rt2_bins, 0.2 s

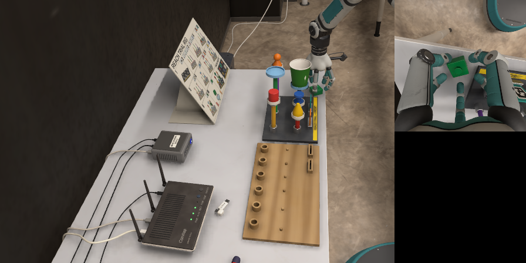R 415 -492 42, 0 1 -100, 69 72 0, 64, tips 0 -40 146, 38 -12 147, 24 32 146, -23 32 147, -37 -12 146. Base. Camera 464 1168 1087, 22 -76 -61, -97 -20 -10

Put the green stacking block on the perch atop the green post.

0 128 127 118 128 128 128 155 128 129 128 126 129 128 127 127 128 129 126 128 129 128 128 128 128 128
